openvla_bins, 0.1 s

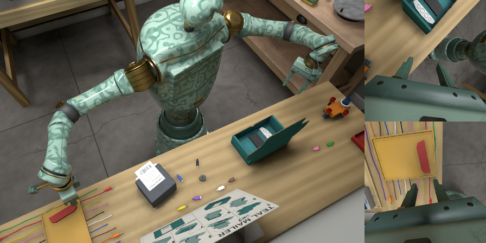R -403 275 925, -11 61 78, -57 -68 46, 41. L 484 -151 1114, -29 65 70, -84 -53 14, 60. Base. Camera 1027, -2 -54 -84

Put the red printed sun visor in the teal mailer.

117 139 134 128 128 128 95 128 128 128 128 128 128 139 128 128 128
